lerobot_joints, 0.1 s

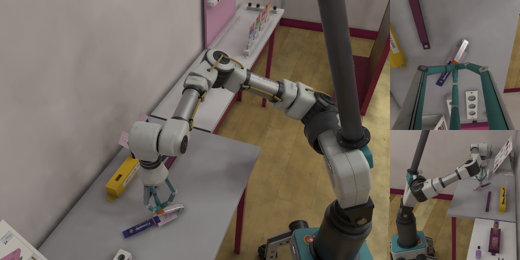R joints 137 10 -98 86 116 -89 -44, 672 72 70, -1 0 -100, -46 89 0, 0, tips 0 -5 197, 5 2 198, -3 3 197. Torso joints 111. Base. Camera 546 689 947, 0 -74 -68, -100 3 -4
{"j1.pos": 136.7, "j2.pos": 10.3, "j3.pos": -98.3, "j4.pos": 85.5, "j5.pos": 115.7, "j6.pos": -89.1, "j7.pos": -44.5, "grip.pos": 0, "thumb_x.pos": 0.0, "thumb_y.pos": -4.9, "thumb_z.pos": 197.1, "index_x.pos": 4.7, "index_y.pos": 1.7, "index_z.pos": 197.6, "middle_x.pos": -3.2, "middle_y.pos": 2.5, "middle_z.pos": 197.3, "t1.pos": 110.6, "forward.pos": 0.0, "left.pos": 0.0, "turn_left.pos": 0.0}

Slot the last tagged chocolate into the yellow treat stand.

{"j1.pos": 136.6, "j2.pos": 10.3, "j3.pos": -98.3, "j4.pos": 85.5, "j5.pos": 115.7, "j6.pos": -89.1, "j7.pos": -44.5, "grip.pos": 13, "thumb_x.pos": 0.0, "thumb_y.pos": -23.2, "thumb_z.pos": 199.1, "index_x.pos": 13.6, "index_y.pos": 7.8, "index_z.pos": 199.6, "middle_x.pos": -13.2, "middle_y.pos": 7.5, "middle_z.pos": 199.3, "t1.pos": 110.7, "forward.pos": -0.3, "left.pos": 0.0, "turn_left.pos": 0.0}
